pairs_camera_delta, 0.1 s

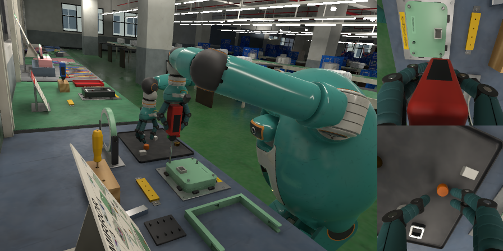R -185 55 1146, -10 94 32, -61 20 -77, 36, tips 0 -27 146, 12 27 147, -12 26 147. L -55 0 916, -10 94 31, -86 7 -50, 36, tips 0 26 145, 12 -27 146, -12 -27 146. Base. Camera 483, 9 -94 -31

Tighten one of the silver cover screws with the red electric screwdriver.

R: position x=+0 y=+0 z=+0 grip=-1 thumb thumb_x=+0 thumb_y=+0 thumb_z=+0 index index_x=+0 index_y=+0 index_z=+0 middle middle_x=+0 middle_y=+0 middle_z=+0 | L: position x=-1 y=+7 z=+2 rotation rx=+0.0 ry=+0.0 rz=-0.1 grip=-15 thumb thumb_x=+0 thumb_y=-28 thumb_z=-11 index index_x=+0 index_y=+20 index_z=-7 middle middle_x=+0 middle_y=+21 middle_z=-7
